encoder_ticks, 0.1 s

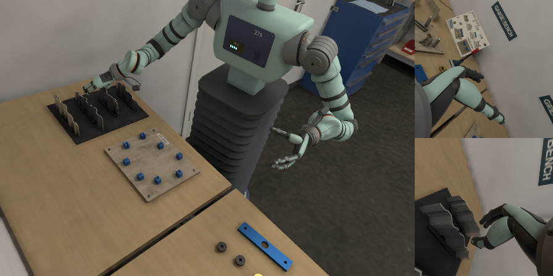R joints 9 37 -13 116 23 -105 59, 444 -396 138, 5 -53 -85, 96 -20 18, 33, tips 13 17 105, 18 62 105, 3 62 105. L joints -15 38 16 138 59 -47 125, 402 302 323, 64 -76 8, -72 -57 39, 81, tips 13 10 103, 18 -89 104, 3 -89 105. Torso joints 373. Base. Camera 1023 418 854, -66 -34 -68, -58 80 17
2155,2474,1898,3368,2309,854,2719,33,13,17,105,18,62,105,3,62,105,1882,2480,2233,3616,2724,1516,3474,81,13,10,103,18,-89,104,3,-89,105,373,0,0,2048

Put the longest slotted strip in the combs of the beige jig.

2195,2473,1856,3304,2298,798,2700,33,12,17,104,18,62,105,3,63,105,1882,2480,2232,3615,2723,1517,3472,81,13,10,103,18,-89,104,3,-89,105,374,0,0,2048
